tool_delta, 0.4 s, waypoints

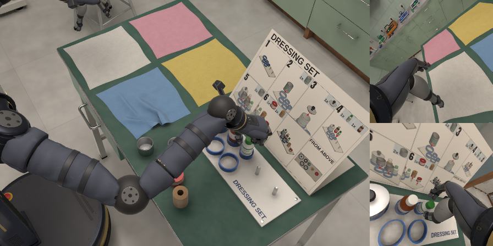R 192 984 639, 0 100 0, 98 0 20, 42, tips 15 18 124, 24 75 126, 6 75 125, -10 40 65, -22 39 59. L -326 917 1093, 0 100 0, -79 0 -61, 96, tips 15 12 123, 21 -106 124, 4 -106 125, -13 -107 122, -28 -104 102. Base. Camera 1895, 0 82 58, 100 0 0

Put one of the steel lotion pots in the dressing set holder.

R500500484500499500501t500500500i500500500m500500500r500500500l500500500 L500500500 B500500500
